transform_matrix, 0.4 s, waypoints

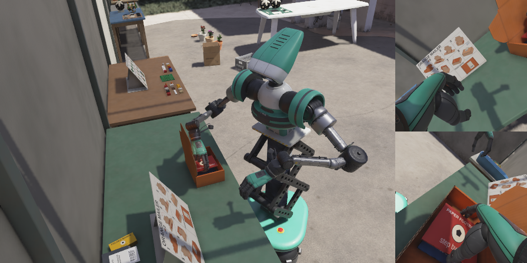R 434 -160 63, 1 2 -100, 35 94 2, 95, tips 14 -10 123, 24 100 126, 6 100 125, -10 43 56, -22 42 51. L 493 261 163, 19 -12 -97, -86 45 -22, 47, tips 15 -16 125, 21 -78 126, 4 -78 126, -13 -78 121, -28 -80 109. Base. Camera 1219 964 1122, -48 -70 -53, -79 60 -8
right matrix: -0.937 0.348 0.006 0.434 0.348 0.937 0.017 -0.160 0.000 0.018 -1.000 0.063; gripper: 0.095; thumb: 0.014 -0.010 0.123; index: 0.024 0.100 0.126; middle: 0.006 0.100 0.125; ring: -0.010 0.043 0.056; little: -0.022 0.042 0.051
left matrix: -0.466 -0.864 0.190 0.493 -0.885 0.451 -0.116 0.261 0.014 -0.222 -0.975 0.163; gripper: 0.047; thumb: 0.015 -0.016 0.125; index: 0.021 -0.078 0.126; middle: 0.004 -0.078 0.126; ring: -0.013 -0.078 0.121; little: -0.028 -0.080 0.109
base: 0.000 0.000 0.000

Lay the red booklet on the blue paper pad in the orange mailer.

right matrix: -0.937 0.349 0.009 0.434 0.349 0.937 0.017 -0.160 -0.003 0.019 -1.000 0.027; gripper: 0.081; thumb: 0.015 0.010 0.126; index: 0.024 0.091 0.128; middle: 0.006 0.089 0.126
left matrix: -0.466 -0.864 0.191 0.493 -0.885 0.452 -0.115 0.261 0.014 -0.222 -0.975 0.163; gripper: 0.046; index: 0.021 -0.078 0.125
